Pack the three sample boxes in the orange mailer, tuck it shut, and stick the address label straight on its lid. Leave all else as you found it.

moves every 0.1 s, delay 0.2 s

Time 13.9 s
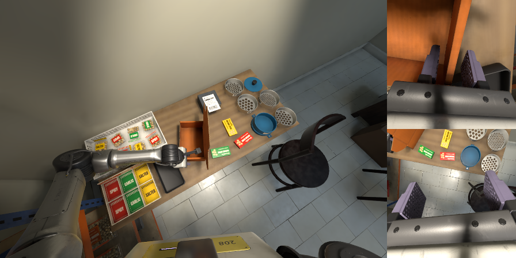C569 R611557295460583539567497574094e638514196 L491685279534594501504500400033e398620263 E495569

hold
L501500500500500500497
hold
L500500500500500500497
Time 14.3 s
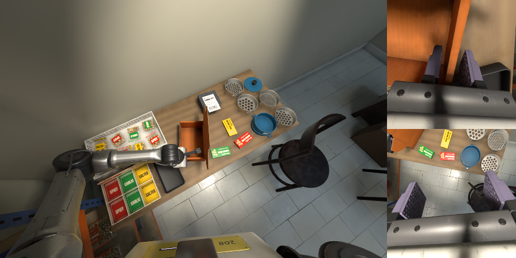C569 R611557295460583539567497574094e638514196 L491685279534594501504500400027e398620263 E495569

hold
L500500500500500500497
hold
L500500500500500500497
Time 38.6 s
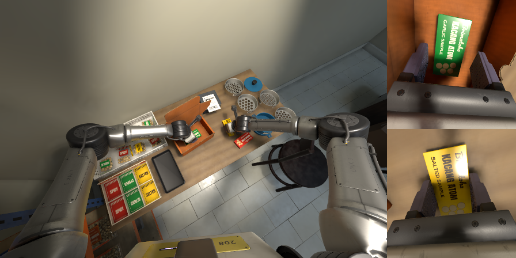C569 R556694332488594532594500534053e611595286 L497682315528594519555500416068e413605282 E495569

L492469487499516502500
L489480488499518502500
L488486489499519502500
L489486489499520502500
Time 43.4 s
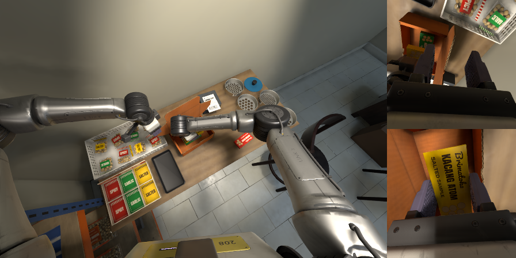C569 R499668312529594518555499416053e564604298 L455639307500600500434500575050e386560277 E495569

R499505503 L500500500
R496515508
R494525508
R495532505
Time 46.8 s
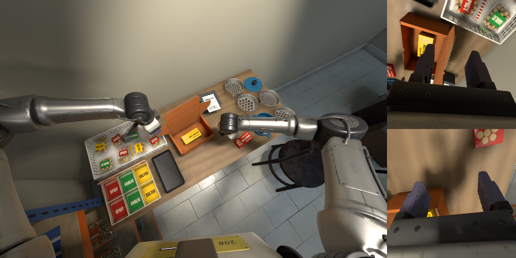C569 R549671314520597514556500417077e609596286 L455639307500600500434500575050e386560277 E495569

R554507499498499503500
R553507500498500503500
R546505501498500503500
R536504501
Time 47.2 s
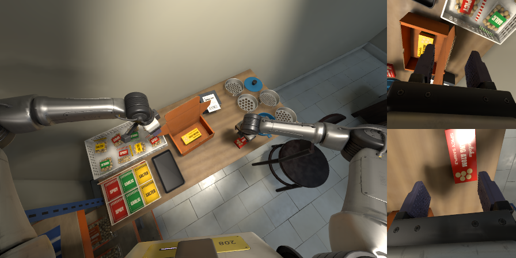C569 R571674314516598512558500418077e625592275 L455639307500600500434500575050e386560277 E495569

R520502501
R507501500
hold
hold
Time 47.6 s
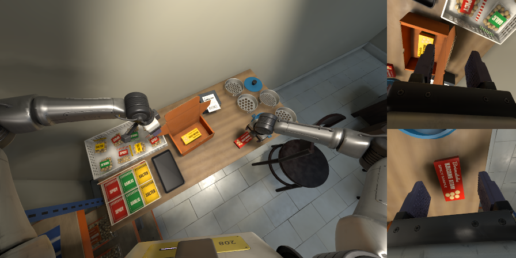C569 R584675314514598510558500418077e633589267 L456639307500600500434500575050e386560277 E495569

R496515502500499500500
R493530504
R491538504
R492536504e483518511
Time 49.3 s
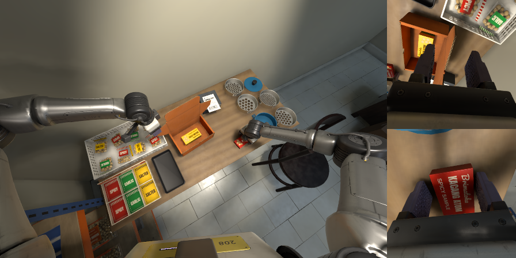C569 R580696316514598510559500419071e624600272 L455639307500600500434500575050e386560277 E495569

R500500500500500500497
R500500500
R500500500500500500497
hold
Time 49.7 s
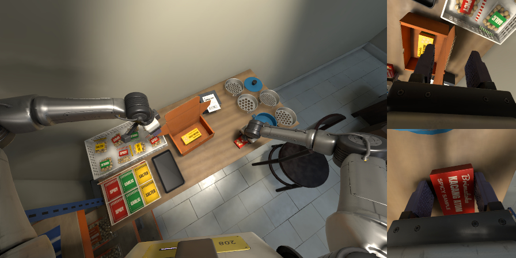C569 R580696316514598510559500419065e624600272 L455639307500600500434500575050e386560277 E495569

R500500500500500500497
hold
R500500500500500500497
hold
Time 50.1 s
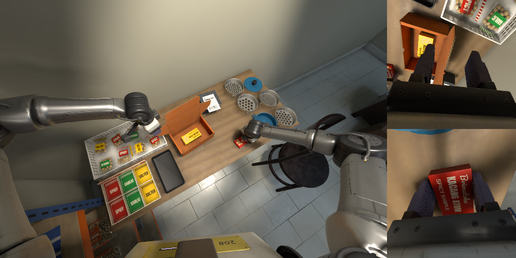C569 R580696316514598510559500419059e624600272 L455639307500600500434500575050e386560277 E495569

R500500500500500500497
hold
R500500500500500500497
hold
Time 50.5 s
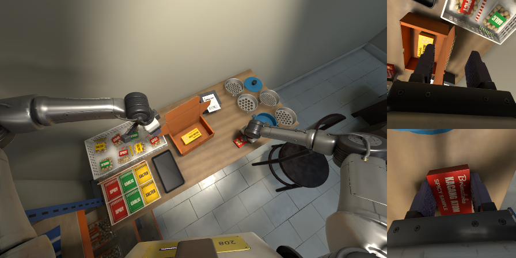C569 R580696316514598510559500419054e624600272 L455639307500600500434500575050e386560277 E495569

R500500500500500500497
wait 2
R500486500
R500471500500501500500
R501456501
R497452500
R482457499
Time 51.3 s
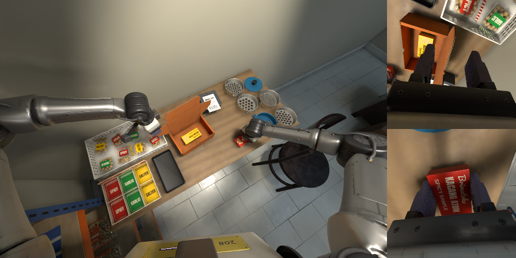C569 R580690316514598510559500419053e627597272 L455639307500600500434500575050e386560277 E495569

R465468499500501500500
R451481499e479501523
R445489500500501500500e470506528
R443494501500501500500e464510529
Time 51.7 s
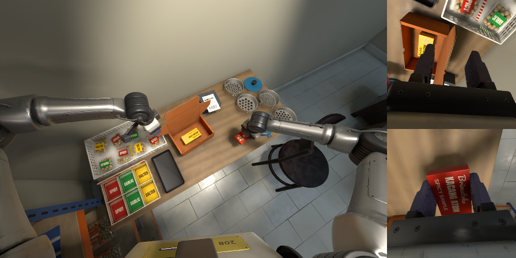C569 R573673315514598510558500419053e628590272 L456639307500600500434500575050e386560277 E495569

R443494503500502500500e461510528
R443495504e459511526
R444495504500501501500e457510524
R444496503500501501500e455509522
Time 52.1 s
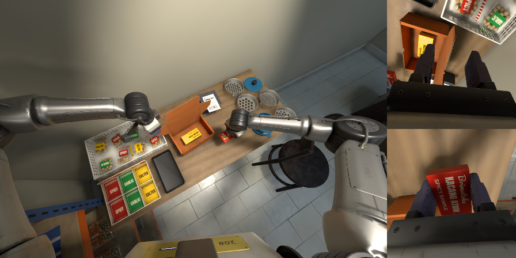C569 R550670316515598510557500417053e615594284 L455639307500600500434500575050e386560277 E495569

R444496504500502500500e452509520
R443499502e450510517
R444501499e451509514
R452502498e457507510
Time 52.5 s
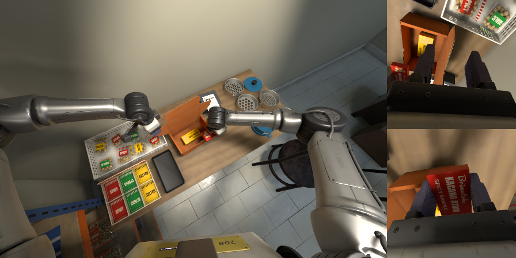C569 R527668317515598510555500416053e596598293 L455639307500600500434500575050e386560277 E495569

R463502498
R479501499
R492500499
hold
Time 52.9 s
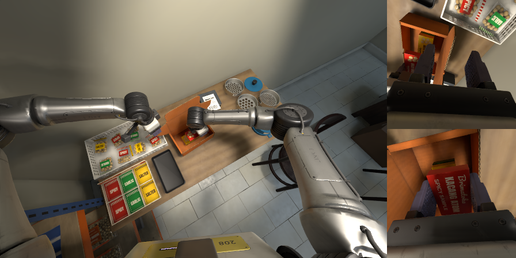C569 R507668317515598509554500416053e578601298 L455638307500600500434500575050e386560277 E495569

hold
R497512505
R493525509500501501500
R494534507
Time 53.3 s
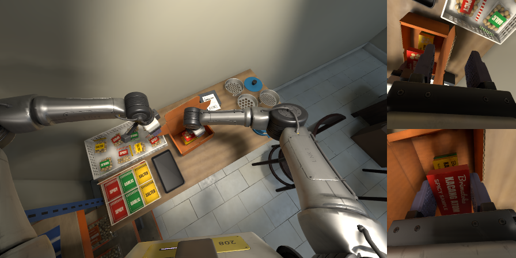C569 R505668317515598509554500416053e576601298 L455639307500600500434500575050e386560277 E495569

R498534503
R500528500
R501519500500500500515
R500509500
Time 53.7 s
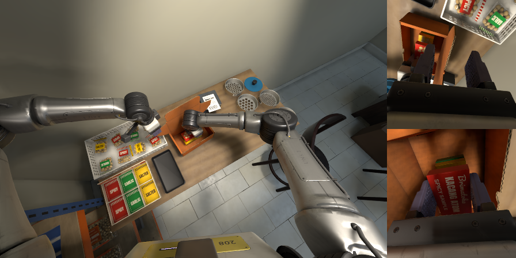C569 R503680319514599509554500416053e571607296 L455638307500600500434500575050e386560277 E495569

R500503501
hold
hold
hold
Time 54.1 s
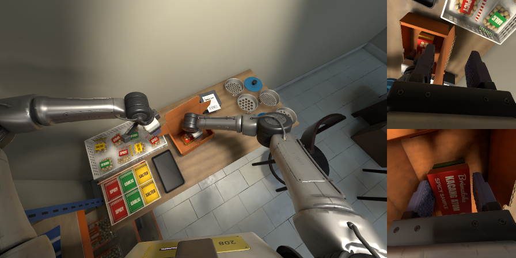C569 R503686319514599509554500416066e570610294 L455639307500600500434500575050e386560277 E495569

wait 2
R501485498
R502468497501500499500
R507454497e516475510
R513452498499501500500e522472509
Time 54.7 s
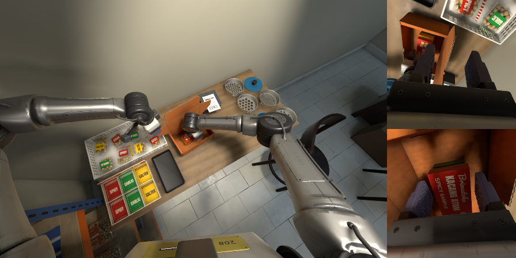C569 R503684319514599509554500416068e571609295 L455639307500600500434500575050e386560277 E495569

R522455506498502502500
R530460515497503504497
R533462520497505505500
R530460521497506506500
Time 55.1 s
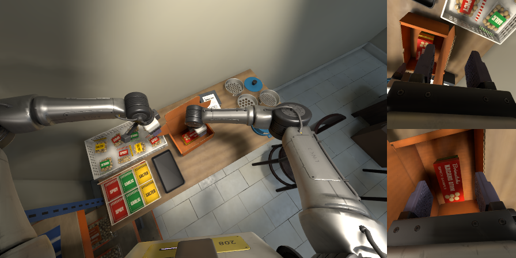C569 R508665319513599509553500415068e580599298 L455639307500600500434500575050e386560277 E495569

R524459524496506507500
R519460529496506507497
R511468538497505505500
R502477544498503503497
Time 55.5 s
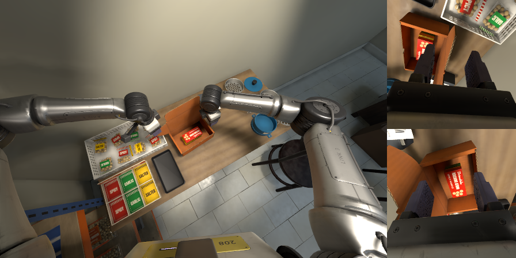C569 R520649328505600504546501411065e593590297 L455639307500600500434500575050e386560277 E495569

R495490543
R494498535500501501497
R496502520
R498501507501500500497
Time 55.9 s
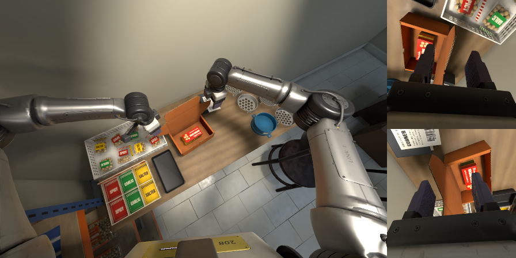C569 R523638344500600500542500409059e590585299 L455639307500600500434500575050e386560277 E495569

hold
R500501500501500499497
hold
R500500500500500500500
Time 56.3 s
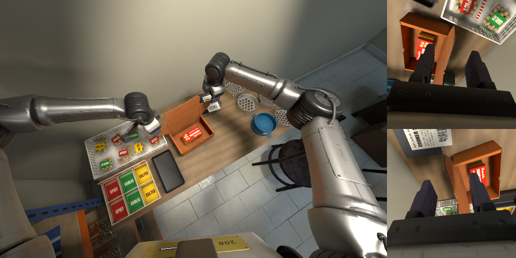C569 R521639349500600500541500409053e587585300 L455639307500600500434500575050e386560277 E495569

R500501500 L500502500
R500510501 L500510501
R500520501e496506500 L500520501
R500526501500499500500 L500526501
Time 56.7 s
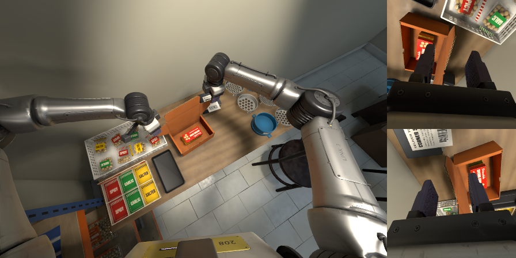C569 R522639350500600500541500409050e587585300 L455639307500600500434500575050e386560277 E495569

R500526502 L500527501
R500525502 L500525502
R500522501 L500522502500501501500
R500514501500500500500 L500514501
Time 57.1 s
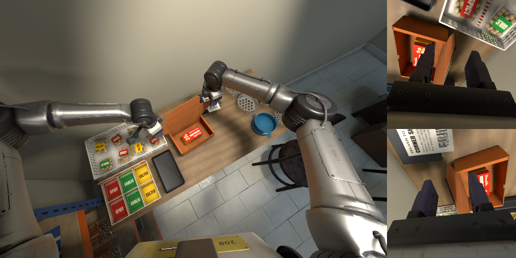C569 R522650350500600500542500409050e585589300 L455650307500600500434500575050e388566278 E495569

hold
hold
R500500500500500500460 L499500501500500500460
R500500500500500500460 L500500501500500500460
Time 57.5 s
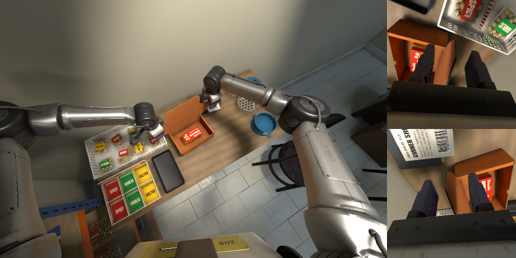C569 R522654351500600500542500409050e583592299 L455654308500600500435500576050e389570279 E495569

R500500500500500500460 L500500500500500500460
hold
hold
R500500500500500500460 L500500500500500500460
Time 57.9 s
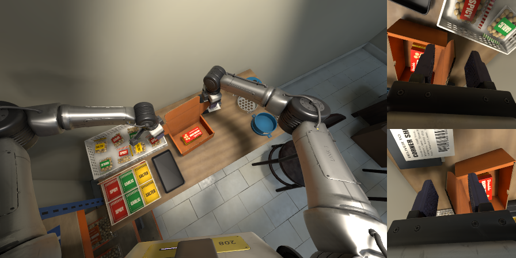C569 R521654351500600500542500409045e583592299 L455654308500600500435500576045e389570279 E495569

hold
hold
hold
hold
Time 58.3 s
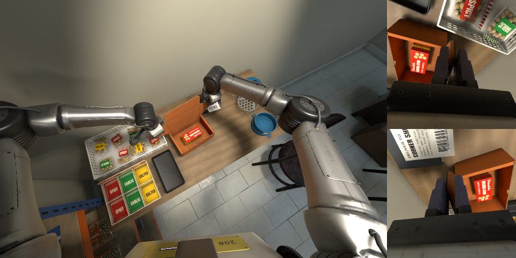C569 R521654351500600500542500409009e583592299 L455654308500600500435500576009e389570279 E495569

R500500499500501500500 L500500500500498500500
R502500496500508500500 L502500497500492500500
R503500493500515500500 L505500494500485500500
R503500491500519500500 L508500493500481499500
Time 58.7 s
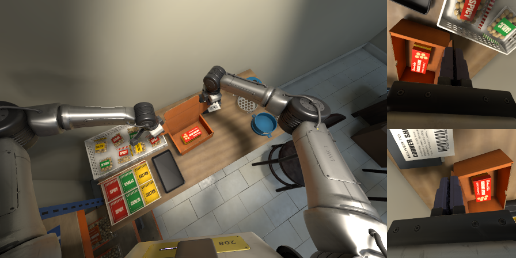C569 R522654350500600500541500409002e583592299 L456654308500600500433500574002e389570279 E495569

R503500490500520500500 L509500493500480499500
R503500490499520500500 L509500494500480499500e505502503
R502500490499520500500 L510500495500480500500
R501500490500520500500e506500498 L510500496500481500500
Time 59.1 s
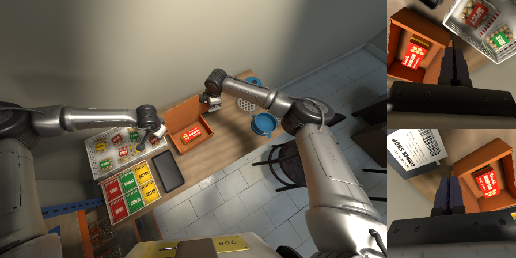C569 R523654346500600500516500401002e587593298 L459654305500600500416500555002e390571279 E495569

R500500490500520500500 L509500496500481499500
R499500490500519500500 L510500497500480499500
R498500490500519500500 L510500497500480500500
R497500490500520500500 L510500498500480500500
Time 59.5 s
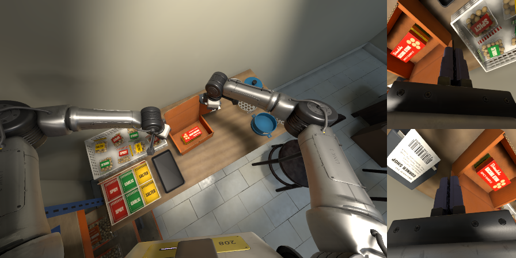C569 R523655342500600500488500401002e589594297 L462655303500600500404500530002e392572281 E495569

R497500490499520500500 L510500499500481500500
R496500491499520500500 L510500500500481499500
R496500491500520500500 L511500500500481499500
R495500491501519501500 L511500500501480500500
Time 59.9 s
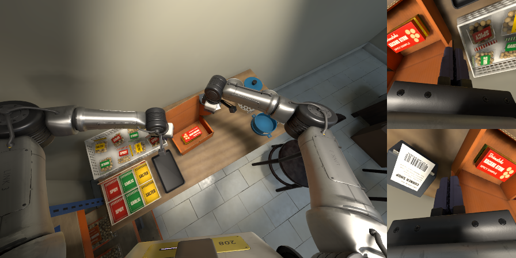C569 R522655338500600500461500408002e591596296 L467655303499600500400499502002e395575282 E495569

R495501490501519501500 L511501501502480501500
R495501490501519502500 L511501502502481501500
R495502491502520502500e502504498 L511501502503481501500
R494502491502520503500 L511502501504481501500
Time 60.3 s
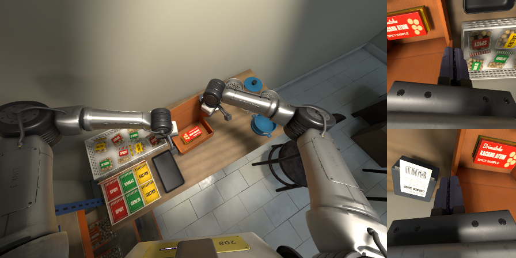C569 R520655334499600502437501422002e591598295 L471655303499600501403499474002e398577284 E495569

R494503491503519503500 L511503501505481501500e513503506
R495504490504517505500 L511504501507482502500e513503506
R497505490506515506500 L510505500509484503500
R499508489509513508500 L511508497512487505500
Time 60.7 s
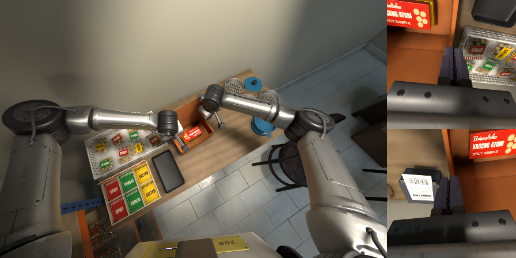C569 R517656330496600506418500442002e593601293 L476656303496600506414499449002e402579286 E495569

R501511489512510510500 L510511494514490507500
R503513489514507511500 L509513492516494508500
R505514490515504511500 L508514491517497509500
R506515492516500511500 L506515491516500510500
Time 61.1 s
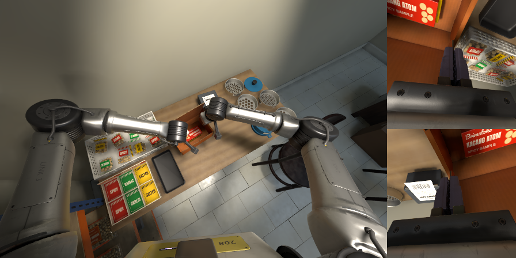C569 R517659326486596522410497457002e599606288 L480659302485597522424503435002e410582288 E495569

R507516493517497509500 L504517491516503511500
R507516495518496508500 L502517491515505513500
R506516496517495507500 L501516492513505513523
R504510498510496504500 L501511495508503508500
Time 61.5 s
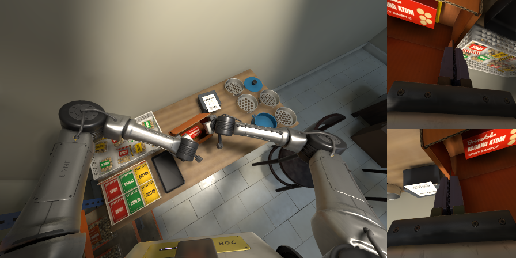C569 R519666323472585544411494455002e608612278 L482665299472586544422506437002e421588291 E495569

L500505498
R499500501500500500500
hold
R500500500
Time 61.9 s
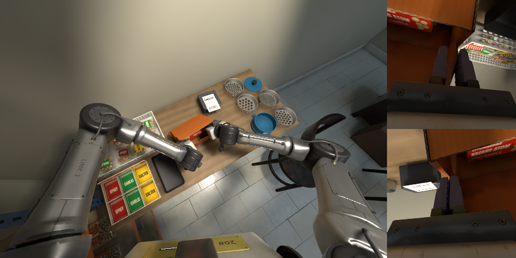C569 R521669322465578552413495450002e612616272 L482669297466578553419505441021e430592291 E495569

L501498498
L504489492
L511478486
L522470485500502497500
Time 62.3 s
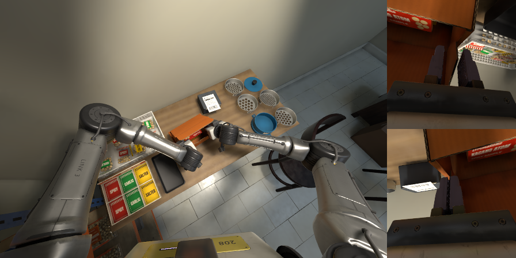C569 R521669322465578552413495450002e612616272 L482668296466578552420504441025e429592291 E495569

L530466487498503494475
L536463491497504490500
L538462496496505488500
L537461502496506486500
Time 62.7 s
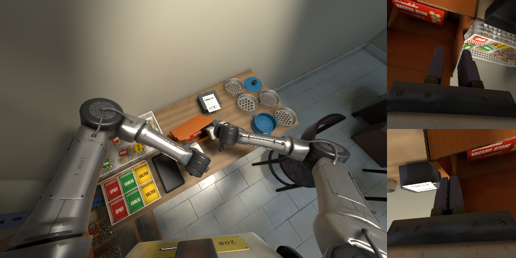C569 R521669322465578552413495450002e612616272 L492656291472581552418508443025e433588293 E495569

L533461508495506485500
L527463515494507484500
L521467521494507484500
L515474527493507485500
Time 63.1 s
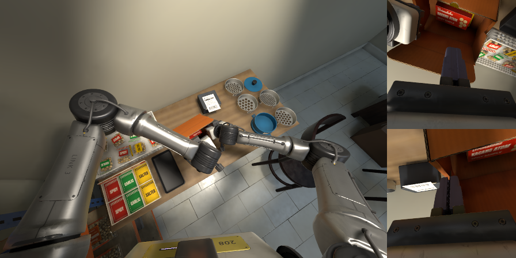C569 R521669322465578552413495450002e612616272 L506640292493587548417522449000e435580295 E495569

L511481531493507485500
L508490533494506486500
L505499530495505488500
L502511520497503493500
